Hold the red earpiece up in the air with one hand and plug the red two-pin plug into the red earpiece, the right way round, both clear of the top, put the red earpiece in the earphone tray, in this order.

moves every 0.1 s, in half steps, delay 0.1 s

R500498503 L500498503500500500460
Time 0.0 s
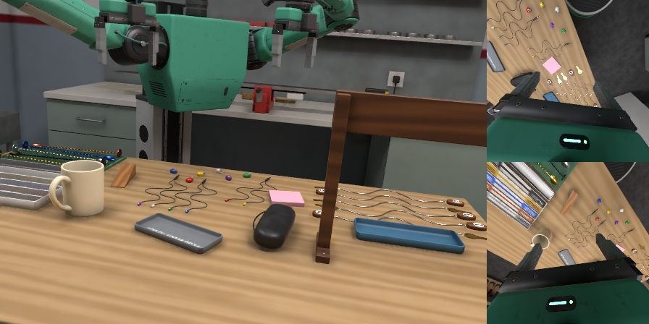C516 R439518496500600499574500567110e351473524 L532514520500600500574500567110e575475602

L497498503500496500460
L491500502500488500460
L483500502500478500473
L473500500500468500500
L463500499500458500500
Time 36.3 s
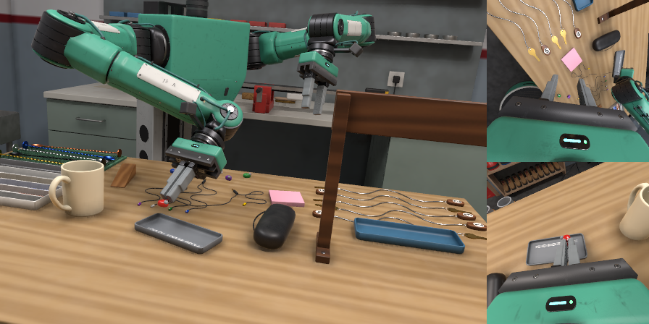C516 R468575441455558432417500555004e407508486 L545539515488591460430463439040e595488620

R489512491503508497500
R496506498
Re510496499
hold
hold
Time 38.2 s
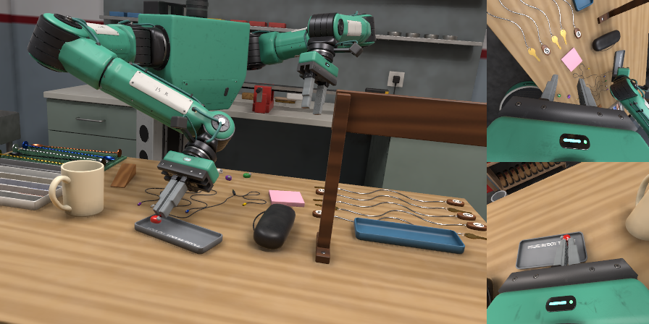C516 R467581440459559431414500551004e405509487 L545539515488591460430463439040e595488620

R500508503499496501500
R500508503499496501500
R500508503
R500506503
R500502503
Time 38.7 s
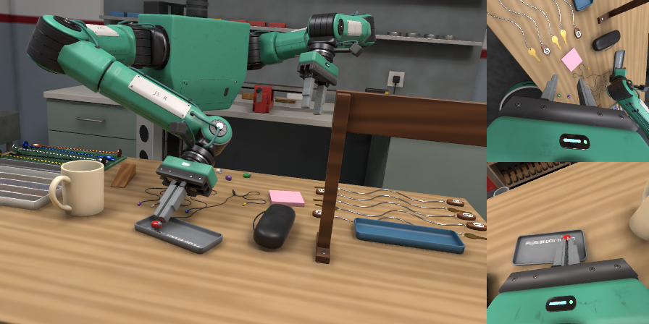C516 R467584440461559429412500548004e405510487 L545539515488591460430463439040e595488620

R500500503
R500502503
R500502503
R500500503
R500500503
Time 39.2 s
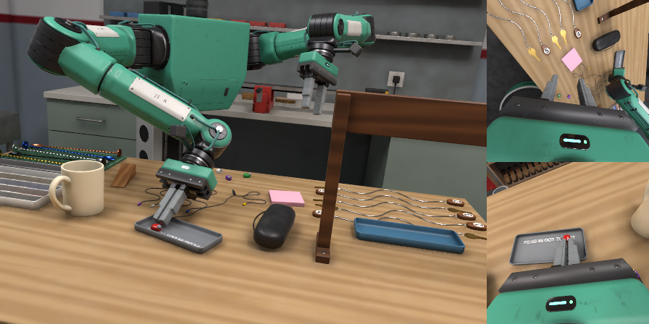C516 R467585440461559429412500548004e405511487 L545539515488591460430463439040e595488620

R500502503
R500498503
hold
hold
hold
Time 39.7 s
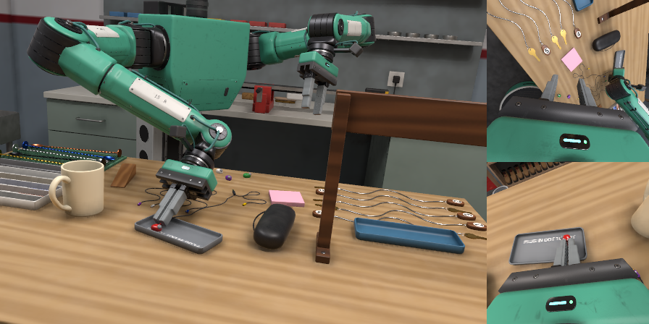C516 R467586440461559429412500547004e405511487 L545539515488591460430463439040e595488620

hold
hold
R500496503
R500496503499500499512
hold
R500496503500500500500
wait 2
R500490503
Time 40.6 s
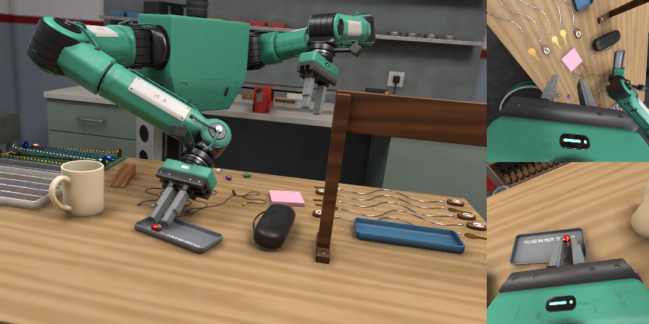C516 R467585440462559429412500548016e405511487 L545539515488591460430463439040e595488620

R501480504
R504468510
R506458516
R510446523
R517438530
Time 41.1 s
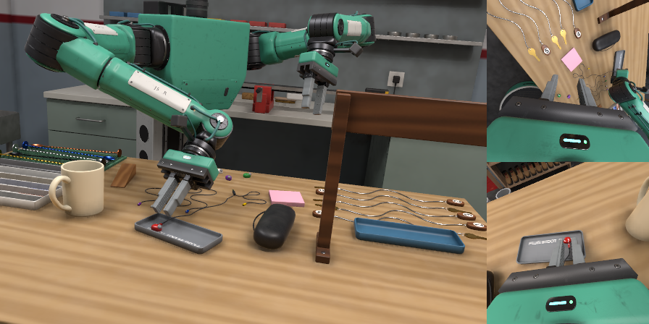C516 R467579442462559429412500548016e404509487 L545539515488591460430463439040e595488620

R518436535
R518438535
R517442533e514472501
R516450529
R512462522
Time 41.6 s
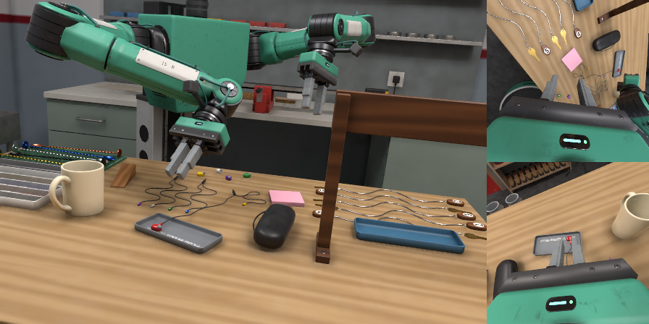C516 R472562451462559429412500547016e405501487 L545540515488591460430463439040e595488620

R508474514
R501488507
hold
R500498503
hold
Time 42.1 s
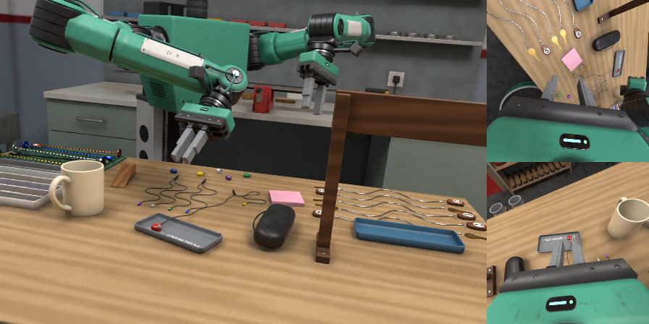C516 R474558453462559429412500548016e405500487 L545539515488591460430463439040e595488620

hold
hold
hold
hold
hold
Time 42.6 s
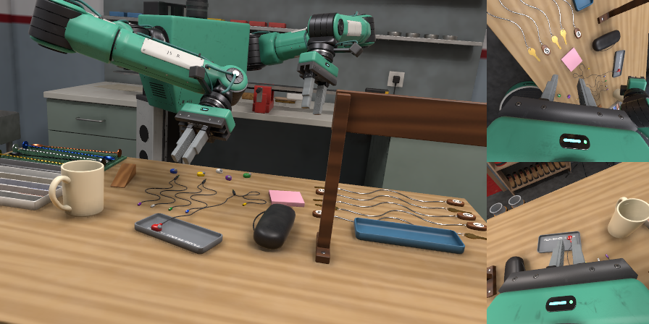C516 R474558453462559429412500548016e406500487 L545539515488591460430463439040e595488620

hold
hold
hold
hold
hold
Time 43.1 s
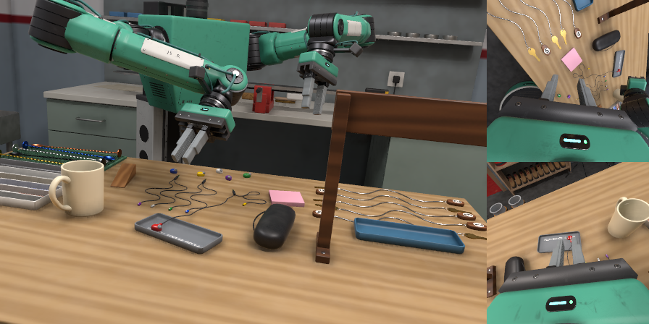C516 R474558453462559429412500548016e406500487 L545539515488591460430463439040e595488620

done
